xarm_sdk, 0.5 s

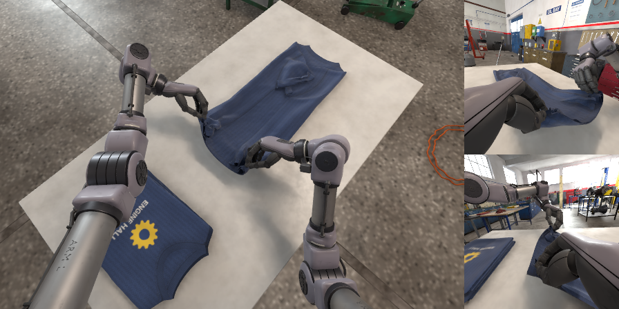R 412 -69 114, -34 59 -73, 80 60 11, 0, tips 16 49 121, 21 57 126, 5 56 126, -11 50 122, -29 51 110. L 584 87 115, -58 -37 -73, -43 90 -11, 0, tips 15 -51 119, 22 -60 126, 5 -57 126, -11 -51 122, -29 -52 110. Base. Camera 216 -3 717, 36 -2 -93, -4 -100 0
right.set_servo_cartesian([411.6, -69.5, 114.4, 171.5, -42.3, 132.5])
right.set_gripper_position(0)
right.move_thumb(15.6, 48.9, 120.6)
right.move_index(21.3, 57.0, 125.5)
right.move_middle(5.0, 56.2, 125.7)
right.move_ring(-11.0, 49.6, 122.2)
right.move_little(-28.8, 50.6, 109.7)
left.set_servo_cartesian([584.3, 87.2, 115.3, -171.4, -42.4, -160.2])
left.set_gripper_position(0)
left.move_thumb(15.5, -51.1, 119.5)
left.move_index(21.6, -59.8, 125.9)
left.move_middle(5.0, -56.8, 125.6)
left.move_ring(-11.1, -51.4, 121.7)
left.move_little(-29.1, -51.9, 109.6)
base.move(0.0, 0.0, 0.0)

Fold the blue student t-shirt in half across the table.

right.set_servo_cartesian([404.4, -62.7, 137.3, 187.7, -54.4, 110.4])
right.move_thumb(20.9, 77.7, 102.4)
right.move_index(19.3, 33.5, 114.5)
right.move_middle(5.0, 44.2, 119.1)
right.move_ring(-11.0, 49.2, 122.1)
right.move_little(-29.2, 51.4, 109.7)
left.set_servo_cartesian([578.4, 94.8, 138.8, -187.7, -54.7, -138.5])
left.move_thumb(20.7, -76.7, 103.1)
left.move_index(19.6, -34.8, 114.7)
left.move_middle(5.0, -45.0, 119.0)
left.move_ring(-11.2, -50.5, 122.1)
left.move_little(-29.3, -51.8, 109.6)
